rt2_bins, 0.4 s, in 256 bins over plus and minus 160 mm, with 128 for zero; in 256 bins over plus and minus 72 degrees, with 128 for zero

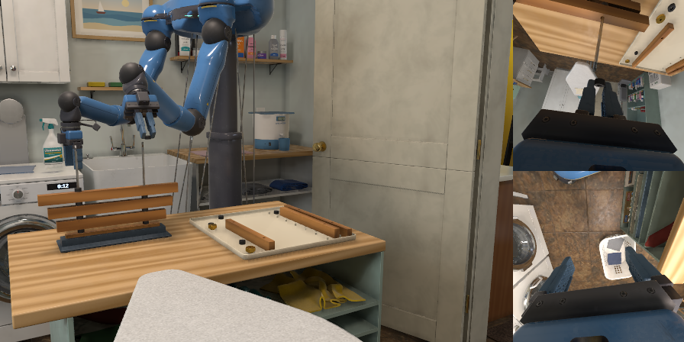R 562 -19 1002, 0 0 -100, 7 100 0, 94. L 536 483 1143, 16 65 -74, -97 23 0, 17. Base. Camera 1192 1666 1245, -66 -73 -16, -74 67 0

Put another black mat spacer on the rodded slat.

0 128 128 128 128 128 128 0 134 118 127 128 128 128 254 128 128 128
